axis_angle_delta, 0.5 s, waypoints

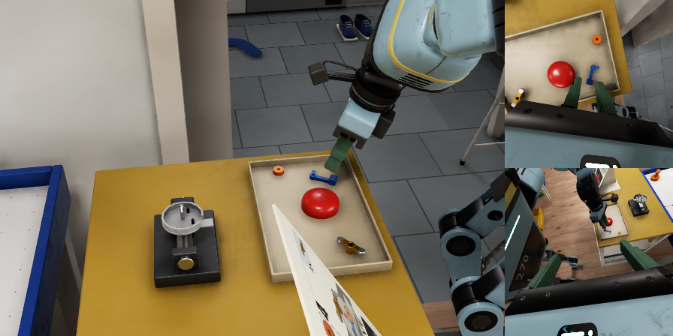R 382 -39 1194, -16 74 -65, 97 23 2, 110. L 409 238 914, 33 -9 -94, -26 -97 0, 28. Base. Camera 451 1025 1488, 9 -79 -61, -99 -10 -1

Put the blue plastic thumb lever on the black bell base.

right position: 0.0 0.0 0.0
left position: -0.1 -0.4 -4.2; rotation: 0.02 0.08 -1.00 2.2
base: 0.0 0.0 0.0
